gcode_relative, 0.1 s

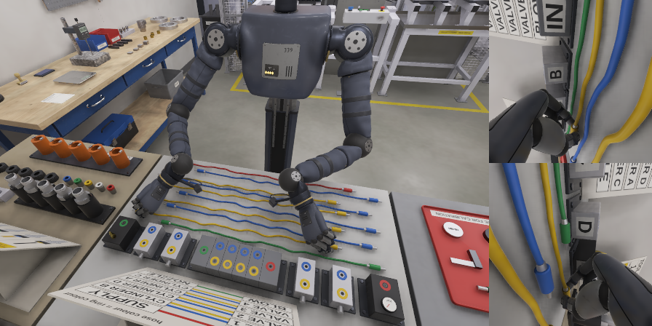R 584 -391 12, 10 -76 -64, 99 10 5, 2, tips 14 35 124, 16 58 125, 6 44 69, -9 40 60, -21 39 55. L 570 231 12, 4 76 -64, -100 1 -5, 1, tips 14 -35 124, 16 -59 125, 6 -44 68, -10 -40 61, -21 -39 54. Base. Camera 940 94 674, -69 -20 -70, -24 97 -4

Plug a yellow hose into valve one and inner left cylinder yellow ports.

T1 G91 G1 X-0.4 Y2.9 Z2.4 A0.0 B0.0 C0.0 S0.0
T1 M100 (thumb) 0.0 2.0 -1.0
T1 M100 (index) 0.0 -2.0 -1.0
T1 M100 (little) -0.1 1.0 -0.5
T2 G91 G1 X-0.5 Y-2.2 Z2.0 A0.0 B0.0 C0.0 S0.0
T2 M100 (thumb) 0.0 -2.0 0.0
T2 M100 (index) 0.0 2.0 0.0
T2 M100 (ring) 0.0 -0.9 -1.0
